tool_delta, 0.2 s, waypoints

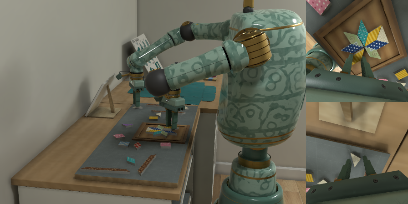R -77 547 1946, -1 100 0, -27 0 96, 35. L 79 542 1602, 0 100 0, -57 0 82, 25. Base. Camera 594, 0 27 96, 100 -1 0

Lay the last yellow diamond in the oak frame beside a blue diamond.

R500500507500500501500 L501500504501499501495
